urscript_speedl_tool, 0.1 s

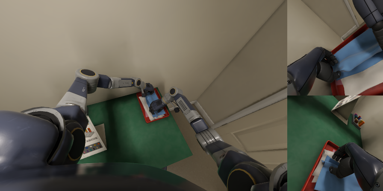R 98 704 312, 0 100 -1, -97 0 -24, 26, tips 15 27 124, 21 67 125, 4 67 125, -13 68 121, -28 69 109. L 45 703 488, -3 100 8, -94 0 -35, 25, tips 15 -27 124, 21 -67 125, 4 -67 125, -12 -67 122, -28 -70 109. Base. Head 12 56. Camera 758, 0 83 56, 100 0 0

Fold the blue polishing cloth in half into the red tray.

speedl(in_tool([0.000, 0.019, -0.005, 0.00, 0.00, 0.00]), a=5) # right
rq_move(169) # right
set_thumb([0.000, 0.013, 0.001]) # right
set_index([0.000, -0.011, -0.002]) # right
set_middle([0.000, 0.000, 0.000]) # right
set_ring([0.000, 0.000, 0.000]) # right
set_little([0.002, -0.009, 0.000]) # right
speedl(in_tool([0.000, 0.018, 0.002, 0.00, 0.00, 0.00]), a=5) # left
rq_move(172) # left
set_thumb([0.000, -0.020, 0.000]) # left
set_index([0.000, 0.011, -0.002]) # left
set_middle([0.000, 0.021, 0.001]) # left
set_ring([0.000, 0.016, 0.000]) # left
set_little([0.000, 0.024, 0.000]) # left
set_base([0.000, 0.000, 0.00])
set_head([0.00, 0.00])
